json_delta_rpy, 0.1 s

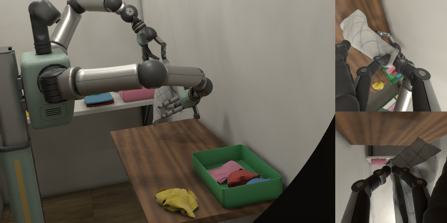R 590 -11 144, -17 83 -53, -98 -20 0, 0, tips 0 -9 146, 23 96 135, 0 8 148, -23 96 135. L 544 47 367, 46 -30 -84, 75 -38 55, 0, tips 0 7 145, 23 -78 145, 0 -7 149, -23 -88 141. Base. Camera -3 -1859 686, 27 92 -27, 95 -30 -9

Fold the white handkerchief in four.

{"right": {"index": {"index_x": 0.0, "index_y": -2.1, "index_z": 1.7}}}
